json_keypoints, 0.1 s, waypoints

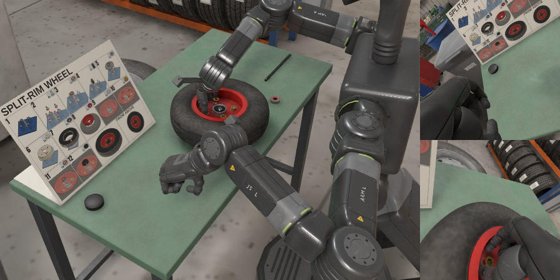R 497 16 84, 1 1 -100, 58 -82 0, 12, tips 13 26 125, 15 63 126, 6 44 74, -10 40 66, -21 39 60. L 371 422 169, 1 0 -100, -100 0 -1, 9, tips 18 -30 106, 18 -65 108, 6 -43 74, -10 -40 66, -21 -39 59. Base. Camera 43 1039 940, 29 -69 -66, -92 -39 0
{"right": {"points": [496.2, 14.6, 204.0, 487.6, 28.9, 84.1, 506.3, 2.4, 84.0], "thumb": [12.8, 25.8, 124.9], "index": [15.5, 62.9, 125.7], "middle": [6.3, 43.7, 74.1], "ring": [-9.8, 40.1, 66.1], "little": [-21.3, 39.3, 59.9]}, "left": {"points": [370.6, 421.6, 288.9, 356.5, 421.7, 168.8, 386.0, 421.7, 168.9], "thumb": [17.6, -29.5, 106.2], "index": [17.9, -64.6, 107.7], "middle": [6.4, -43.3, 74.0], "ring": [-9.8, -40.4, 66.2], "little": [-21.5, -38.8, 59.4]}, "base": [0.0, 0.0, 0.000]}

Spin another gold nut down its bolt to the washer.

{"right": {"points": [477.2, 23.0, 204.0, 469.6, 34.7, 84.1, 485.0, 12.8, 84.0], "thumb": [15.7, 31.0, 124.0], "index": [15.4, 62.8, 125.7], "middle": [6.8, 43.8, 74.0], "ring": [-9.9, 40.2, 66.0], "little": [-20.8, 38.9, 58.5]}, "left": {"points": [373.2, 422.2, 289.4, 358.2, 422.1, 169.4, 387.8, 421.9, 169.4], "thumb": [17.5, -29.9, 106.3], "index": [17.9, -63.7, 107.7], "middle": [6.4, -43.3, 74.2], "ring": [-9.9, -40.3, 65.6], "little": [-21.5, -39.0, 58.7]}, "base": [0.2, 0.5, 0.000]}
